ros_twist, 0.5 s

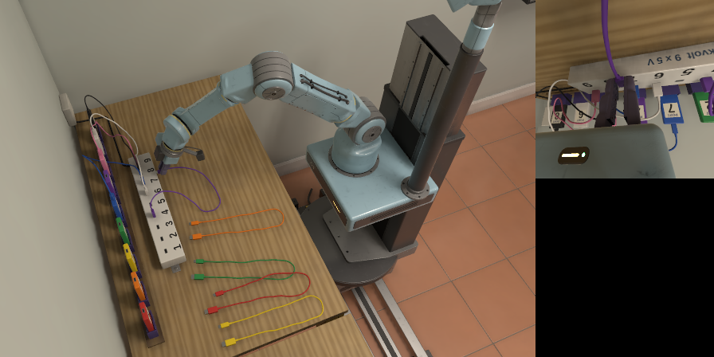R 659 -127 64, 41 -4 -91, 0 100 -4, 11. Base. Camera 727 872 1303, -23 -55 -80, -93 38 0

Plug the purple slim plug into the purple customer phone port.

twist: {linear: {x: 0.037, y: -0.005, z: 0.173}, angular: {x: -0.86, y: -0.46, z: 0.72}}
gripper: {position: 0.000}
cmd_vel: {linear: {x: 0.000, y: 0.000}, angular: {z: 0.000}}
